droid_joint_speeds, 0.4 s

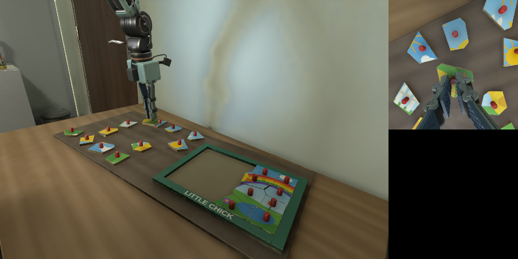R joints -26 49 -10 95 11 30 13, 566 177 809, 13 1 -99, -3 -100 -1, 11. Torso joints 358. Base. Camera 168 -403 1061, 67 62 -41, 69 -72 4

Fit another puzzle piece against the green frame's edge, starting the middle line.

[0.23, -0.16, -0.22, 0.44, 0.22, -0.19, 0.36, 1.00, 0.001, 0.000, 0.000, 0.000]
